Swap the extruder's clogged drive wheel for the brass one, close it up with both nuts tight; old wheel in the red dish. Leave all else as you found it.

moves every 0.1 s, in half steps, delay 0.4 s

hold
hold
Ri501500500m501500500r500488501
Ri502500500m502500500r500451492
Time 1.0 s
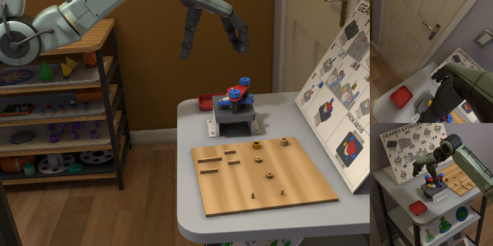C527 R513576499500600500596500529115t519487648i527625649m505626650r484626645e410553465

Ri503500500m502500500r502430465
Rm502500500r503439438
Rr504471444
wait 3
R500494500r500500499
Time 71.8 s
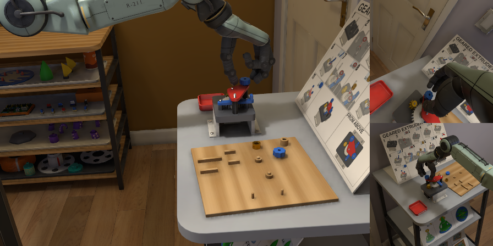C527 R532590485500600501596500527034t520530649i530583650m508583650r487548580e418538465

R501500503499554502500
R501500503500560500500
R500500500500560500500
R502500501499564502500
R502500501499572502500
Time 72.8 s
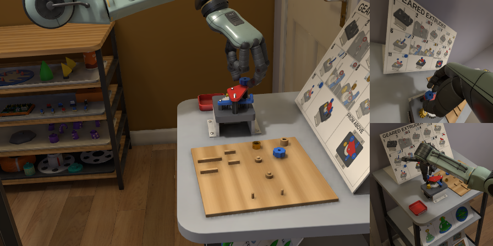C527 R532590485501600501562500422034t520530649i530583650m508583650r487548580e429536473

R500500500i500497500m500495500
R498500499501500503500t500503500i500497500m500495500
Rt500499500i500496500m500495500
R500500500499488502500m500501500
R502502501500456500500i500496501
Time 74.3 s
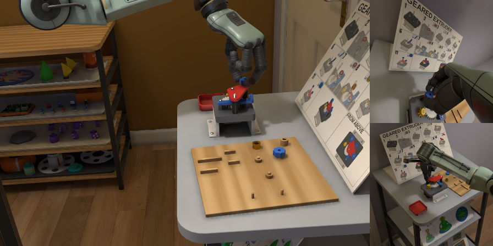C527 R531590486499600500580501440015t520538648i531572650m507572649r487549577e425537470

R500500500503448499500t503534486r500501497
R500498500503448499500
R500498500500450500500r500501497
R502500501500450500500
R500500500500446500500
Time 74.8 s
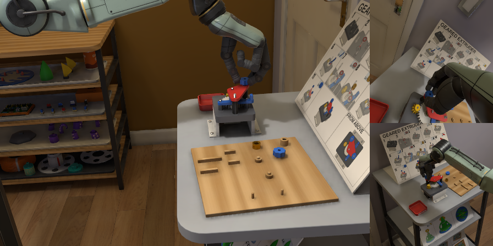C527 R531590485500600499600500493014t520538648i532572649m508572649r487548573e417538466

R500500500500444500500r500501498
R500500500500444500500
R500500500500442500500
R500500500501436503500
R500500500501430503500
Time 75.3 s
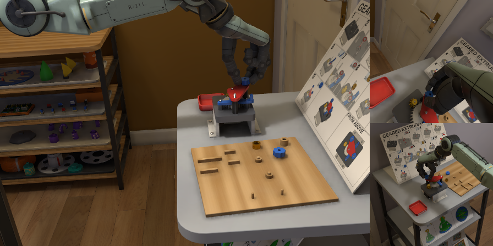C527 R531590485500600500591500542014t520538648i532572650m508572649r487550569e420538465

R500500500500426500500
R500500500500420500500
R500500500499414502500
R502500501499410502500
R502500501499412502500t503529488i497484494m499487494r500501500
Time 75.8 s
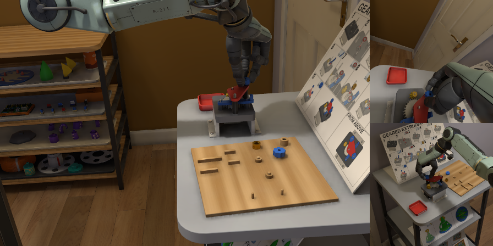C527 R532590485500600500551500586014t520538648i531572650m508572649r487551567e435535463

R500500500499424502500t501513496i499493498m500494498
R500500500499442502500t500499500i499500500m501500500r500499500
R500500500497466501500i499501500m500501500r500499500
R500500500497490501500
R498500499499528502500t499500500i500500499m500501500
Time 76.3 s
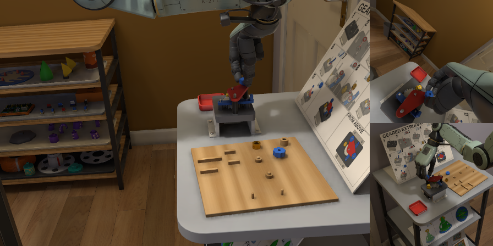C527 R532590485501600501471500596014t520539648i532572650m508572649r487551567e460525462

R498500499499568502500t499499500i500502500m500502500
R498500499500586500500t499495500i500506500m500506500r500499502
R498500499500588500500t500492500i499509500m500509500r500499506
R497500501501588498500t500494500i499507500m500506500r500500508
R498502499499586497500t500498500i499503500r500500508
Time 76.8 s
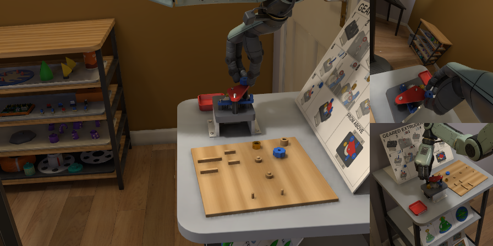C527 R532590485500600500454500589019t520536648i532575650m508574649r487550567e466521463

R500502500498582499500r500499506
R499500502501576498500r500499504
R499500502501568498500
R498500499499564497500r500500501
R500500500499562497500r500500501
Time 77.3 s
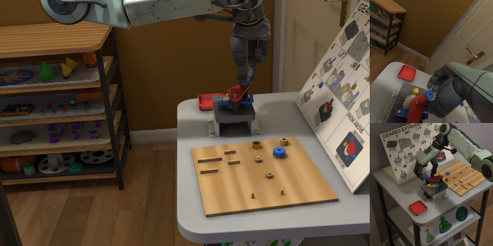C527 R532590485499600500534500594035t519529648i531583650m508582649r487550575e441533462

R499500502499558497500
R499500502498554499500
R500500500498552499500
R502500501499552497500
R499500502500552500500
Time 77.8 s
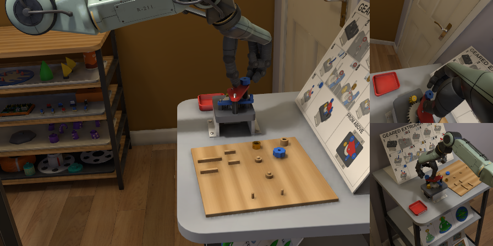C527 R531590485499600500581500558034t519530648i530583650m508582649r487549579e423537465

R500498500500550500500
R500500500498550499500
R500500500498552499500
R502500501498554499500
R501500503500558500500
